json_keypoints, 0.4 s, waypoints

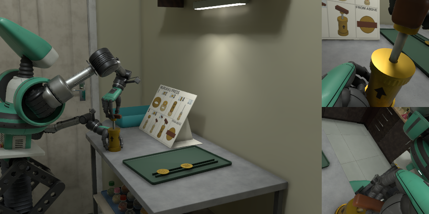R 419 -108 1028, 0 0 -100, -93 -37 0, 19, tips 14 28 124, 24 60 125, 7 64 126, -10 40 66, -21 39 59. L 422 -103 865, -15 -72 -68, -98 20 -1, 39, tips 13 -10 124, 15 -83 125, 6 -45 63, -10 -43 56, -22 -42 50. Base. Camera -328 -1587 1424, 56 80 -21, 82 -57 0
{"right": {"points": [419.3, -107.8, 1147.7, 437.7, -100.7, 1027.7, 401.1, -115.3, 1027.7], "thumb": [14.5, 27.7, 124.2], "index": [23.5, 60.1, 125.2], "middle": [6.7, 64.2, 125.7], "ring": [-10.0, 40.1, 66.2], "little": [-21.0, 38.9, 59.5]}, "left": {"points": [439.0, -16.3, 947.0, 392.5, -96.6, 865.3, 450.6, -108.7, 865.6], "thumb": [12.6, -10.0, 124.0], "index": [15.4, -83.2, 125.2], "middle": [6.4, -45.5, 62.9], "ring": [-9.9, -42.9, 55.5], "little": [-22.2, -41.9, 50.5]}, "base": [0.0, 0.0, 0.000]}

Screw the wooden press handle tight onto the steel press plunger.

{"right": {"points": [419.4, -107.5, 1146.7, 429.2, -112.1, 1026.7, 410.5, -102.9, 1026.6], "thumb": [17.7, 55.3, 115.2], "index": [21.3, 48.9, 121.1], "middle": [5.1, 47.7, 119.7], "ring": [-10.0, 40.0, 61.6], "little": [-20.0, 38.9, 56.2]}, "left": {"points": [438.7, -16.2, 946.9, 400.1, -98.2, 865.2, 443.0, -107.0, 865.5], "thumb": [15.2, -34.2, 120.8], "index": [17.3, -58.6, 121.8], "middle": [6.4, -45.5, 62.8], "ring": [-10.0, -42.7, 55.8], "little": [-21.7, -41.5, 50.8]}, "base": [0.0, 0.1, 0.000]}
